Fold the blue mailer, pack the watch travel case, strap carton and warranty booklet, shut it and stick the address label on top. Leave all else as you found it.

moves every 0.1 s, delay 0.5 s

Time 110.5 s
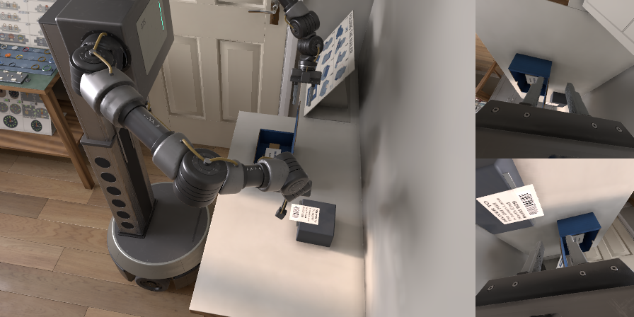C550 R543759437510582556402500518044e481675380 L560758533489582443598500482044e523663602

R516500501 L484500472500499500492
R521500502 L483500459
R520500503 L488500454500500500492
R517500509500500500500 L491499452
R512500515 L492499455500500500486
R506500519 L494500471
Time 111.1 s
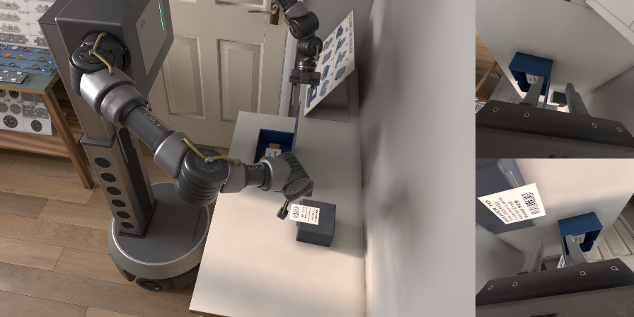C550 R545759437510582556402500517044e482675381 L558758529489582443598500482043e523663601

R501499520 L497500486500500500485
R492499516
R485500512
R479500508
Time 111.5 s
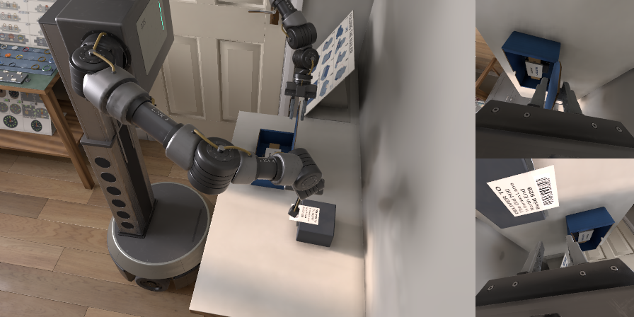C550 R553759439510582556401500517044e488675389 L554758511490582443598500482021e525665592

R478499508
R481499512501499500500
R486500517
R491500520
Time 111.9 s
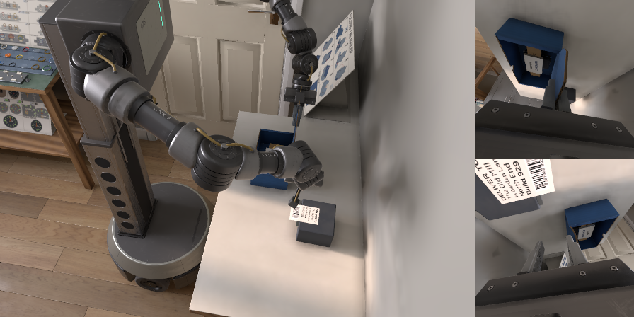C550 R552759447510582556401500517044e489676391 L553758505490582444598501483003e526666587

R495500521e504502505
R499500520e506500507
R502500518 Le501496498
R505500517
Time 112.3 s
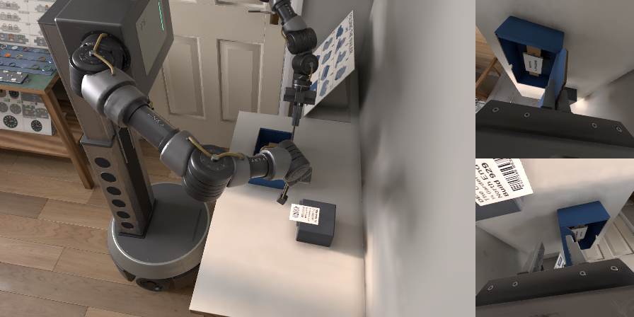C550 R544759450510582556401501517044e485677386 L552758505489582444598501481003e526666587

R506500517500501500488
R505500516
R505499515500500500471
R505499510
